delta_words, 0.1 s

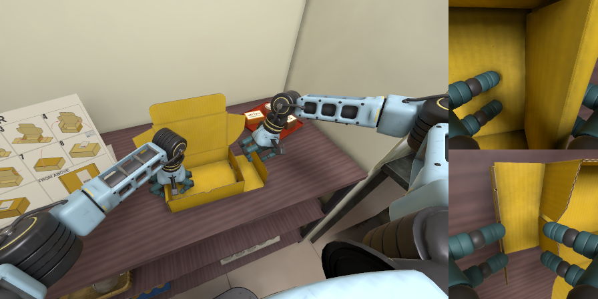R 101 501 422, -32 94 -9, -90 -33 -29, 35, tips 19 -24 110, 19 26 112, -19 27 112, -19 -24 110. L -180 568 335, -17 98 -5, -94 -18 -30, 46, tips 19 31 115, 19 -31 115, -19 -31 115, -19 31 115. Base. Camera 576, 0 73 68, 100 0 0

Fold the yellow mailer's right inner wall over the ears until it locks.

R right 27 down 13 away 10 tipaway 0 open 4t500497502i500500500m500500500r500497502 L right 1 down 14 away 1 tipnear 1 tipleft 2 open 13t500500500i500478505m500480504r500501500 B500500500
